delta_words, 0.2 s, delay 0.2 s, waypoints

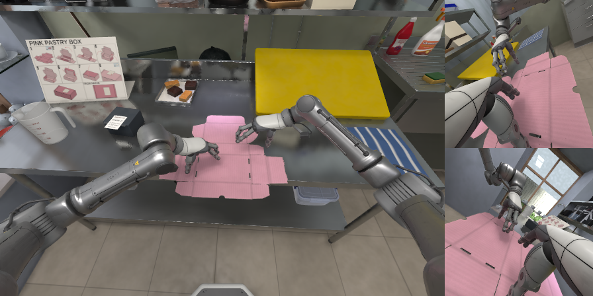R 120 558 513, -31 95 2, -95 -31 9, 104, tips 9 -10 133, 26 112 135, 6 113 135, -11 43 71. L -73 583 430, 9 99 7, -83 11 -54, 104, tips 9 10 133, 26 -112 135, 6 -113 135, -11 -43 71. Base. Head 0 49. Camera 1477, 0 75 66, 100 0 0

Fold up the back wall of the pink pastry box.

R left 4 up 7 ccw 4 tipleft 1t500500500i499500500m500500500r500500501 L right 20 down 1 near 51 ccw 1 tipright 1t500500500m500500500r500499500 B500500500 E501500
